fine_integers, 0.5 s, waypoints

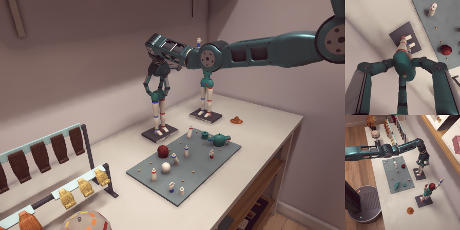R 735 -30 212, 11 5 -99, -47 88 -1, 40, tips 0 -27 152, 26 15 152, -24 14 151. Base. Camera -10 674 596, 61 -66 -44, -74 -67 -2
73512,-2988,21222,-7249,29317,366,3999,0,-2720,15159,2571,1484,15167,-2425,1400,15118,0,0,0

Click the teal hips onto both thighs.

73562,-2983,20589,-7244,29311,366,2455,100,-1839,14864,977,388,14389,-1124,1500,14718,-3,0,5
